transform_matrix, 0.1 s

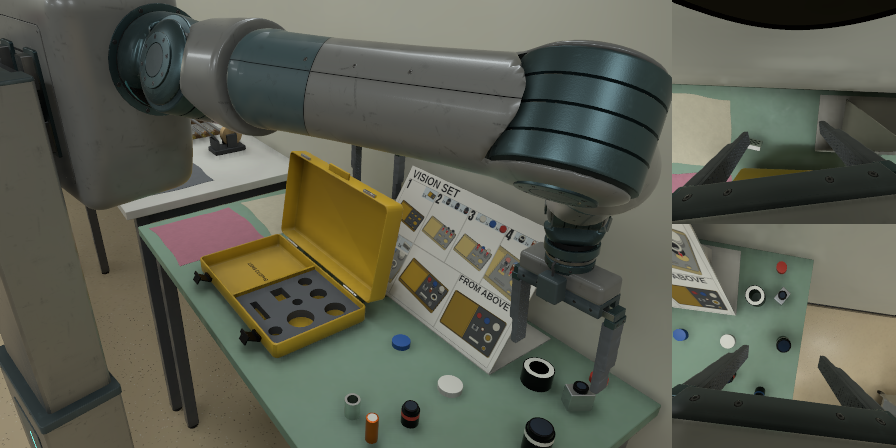R 409 -608 194, 5 -7 -100, -20 -98 6, 128. L 722 28 176, 0 0 -100, 0 -100 0, 128. Base. Camera -258 -808 743, 62 63 -47, 71 -70 1
right matrix: 0.978 -0.201 0.053 0.409 -0.197 -0.978 -0.069 -0.608 0.065 0.057 -0.996 0.194; gripper: 0.128
left matrix: 1.000 0.000 -0.002 0.722 0.000 -1.000 0.002 0.028 -0.002 -0.002 -1.000 0.176; gripper: 0.128
base: 0.000 0.000 0.000

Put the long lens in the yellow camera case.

right matrix: 0.976 -0.217 0.031 0.399 -0.215 -0.975 -0.053 -0.626 0.042 0.045 -0.998 0.159
left matrix: 1.000 0.000 -0.002 0.722 0.000 -1.000 0.001 0.028 -0.002 -0.001 -1.000 0.176
